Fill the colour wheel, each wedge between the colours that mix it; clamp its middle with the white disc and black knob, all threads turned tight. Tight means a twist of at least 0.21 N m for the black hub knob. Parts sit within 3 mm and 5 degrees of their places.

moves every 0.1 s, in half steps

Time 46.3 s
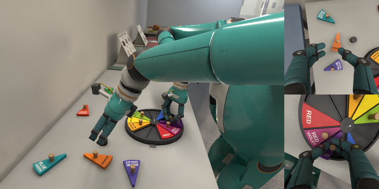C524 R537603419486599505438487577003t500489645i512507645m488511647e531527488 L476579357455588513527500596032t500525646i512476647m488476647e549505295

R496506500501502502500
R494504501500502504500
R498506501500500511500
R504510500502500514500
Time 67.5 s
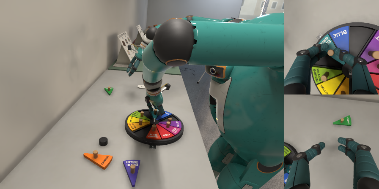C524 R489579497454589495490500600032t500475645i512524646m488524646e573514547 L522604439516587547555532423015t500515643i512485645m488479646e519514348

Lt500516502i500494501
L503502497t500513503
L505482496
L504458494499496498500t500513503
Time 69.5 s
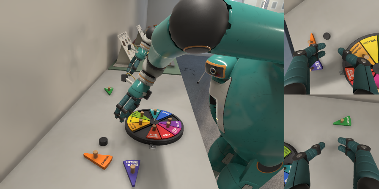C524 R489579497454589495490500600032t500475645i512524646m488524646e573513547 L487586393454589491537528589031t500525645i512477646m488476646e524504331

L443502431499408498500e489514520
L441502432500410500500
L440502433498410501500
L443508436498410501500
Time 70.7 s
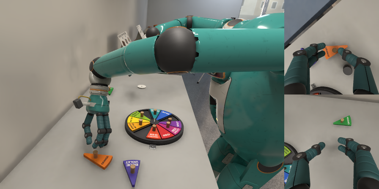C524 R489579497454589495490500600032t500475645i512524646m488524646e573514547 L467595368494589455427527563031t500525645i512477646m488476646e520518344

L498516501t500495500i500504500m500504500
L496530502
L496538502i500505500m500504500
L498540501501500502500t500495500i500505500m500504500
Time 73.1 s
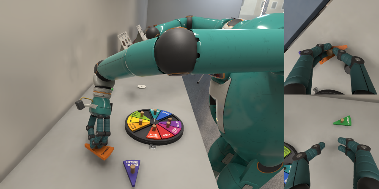C524 R489579497454589495490500600032t500475645i512524646m488524646e573514547 L467598369489589456434527571005t500511644i512492646m488486646e520518342

L548444540497580497500t500498499
L569472561497584497500t500497499i500501499m500504499
L579490570496584495500t500496499i500502499
L580498572497584497500t500495498m500505498e506474493
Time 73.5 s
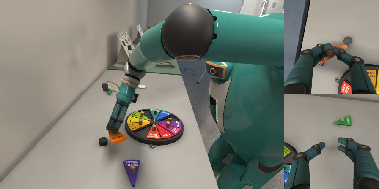C524 R489579497454589495490500600032t500475645i512524646m488524646e573514547 L482589383464588470495531595004t500510644i512493645m488486646e522508335

L581502569497584497500t500495498i500502499m500506498
L580500572497586497500t500495498i500503499m500507498
L579504570497584497500
L576504569497584499500t500495498
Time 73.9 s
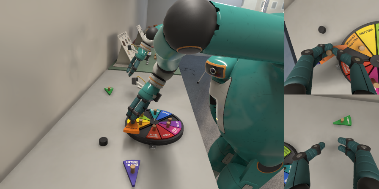C524 R489579497454589495490500600032t500475645i512524646m488524646e573514547 L499590400452588495553534578002t500509644i512495644m488486647e522505336

L570516565498578501500m500508497e497498512
L559528555498566501500e495510518
L537538534500540500500e493524514
L515542513t500496499i500500501m500507498
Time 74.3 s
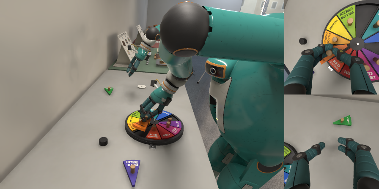C524 R489579497454589495490500600032t500475645i512524646m488524646e573514547 L510596410453587513579535551001t500509644i512495644m488486647e521507339

L503526501t500499500i500498501m500505499
L499506498500500500500i500497501m500504499
Lt500499500
Li500498501m500503499
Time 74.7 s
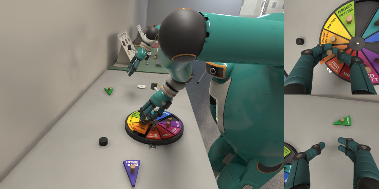C524 R489579497454589495490500600032t500475645i512524646m488524646e573514547 L510598410453587513579535550003t500510645i512493645m488486647e521510339

hold
hold
L498500501m500504499
hold
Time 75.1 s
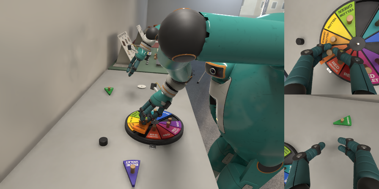C524 R489579497454589495490500600032t500475645i512524646m488524646e573514547 L510598410453587513579535551004t500510645i512492646m488486647e521510339

L500500500
hold
hold
L502506499499506498500
L504512500501510497500
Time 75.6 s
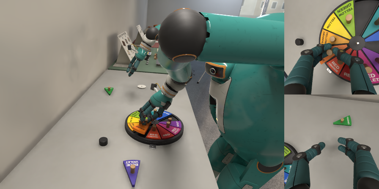C524 R489579497454589495490500600032t500475645i512524646m488524646e573514547 L510599410454588513580535549004t500510645i512492646m488486647e521510339

L504516500501508497500
L502516499
L501514502
L502510504
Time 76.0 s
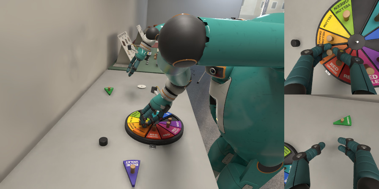C524 R489579497454589495490500600032t500475645i512524646m488524646e573514547 L510602410455588515582534546004t500510645i512492646m488486647e521512338

L502506504502500499500
L502504504504500498500
L500506500508500494500
L498508496511500491500
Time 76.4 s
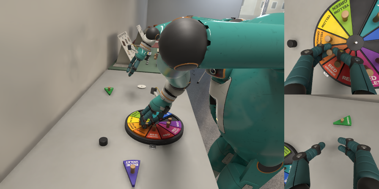C524 R489579497454589495490500600032t500475645i512524646m488524646e573514547 L511604410458589519583529548004t500510645i512492646m488486647e521514337

L498506496508500494500
hold
L500504500502500499500
hold
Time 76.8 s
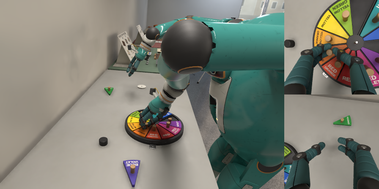C524 R489579497454589495490500600032t500475645i512524646m488524646e573514547 L510604410459589522583526548004t500510645i512492646m488486647e522514334

hold
Li500501500m500503499
Lt500499500m500501500
Lt500501500i500499500m500499500
Lt500503500i500497500m500498500
Lt500504500i500495500m500497500
L500502500t500506500i500494500m500496499
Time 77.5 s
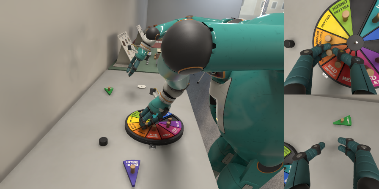C524 R489579497454589495490500600032t500475645i512524646m488524646e573514547 L510604410460589522584526548006t500511644i512490646m488484647e522514334

Lt500516501i500487500m500490499
Lt500518502i500488501m500493500
Lt500519502m500495500
Lt500517502
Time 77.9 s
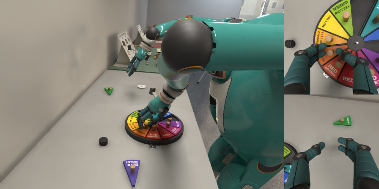C524 R489579497454589495490500600032t500475645i512524646m488524646e573514547 L510603410459589522583526549026t500520643i512478646m488477647e522514334

L503502501t500515502i500498500
L503484501t500514503
L503462497t500512503i500499500
L495434485498496501500t500500502e512440482
